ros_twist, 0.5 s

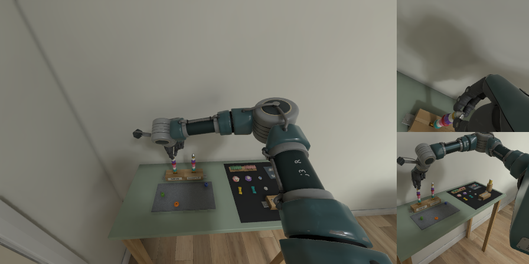R 616 -103 154, 0 0 -100, 89 -46 0, 7, tips 15 35 124, 24 58 126, 6 57 125, -10 43 56, -22 41 51. Base. Camera 137 -37 573, 79 -32 -53, -38 -93 0

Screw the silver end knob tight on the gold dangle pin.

twist: {linear: {x: 0.000, y: 0.002, z: 0.000}, angular: {x: -0.01, y: 0.00, z: -1.67}}
gripper: {position: 0.000}
thumb: {thumb_x: 0.000, thumb_y: 0.000, thumb_z: 0.000}
index: {index_x: -0.001, index_y: -0.002, index_z: -0.001}
middle: {middle_x: 0.000, middle_y: 0.000, middle_z: 0.000}
ring: {ring_x: 0.000, ring_y: 0.000, ring_z: 0.000}
little: {little_x: 0.000, little_y: 0.000, little_z: 0.000}
cmd_vel: {linear: {x: 0.000, y: 0.000}, angular: {z: 0.000}}
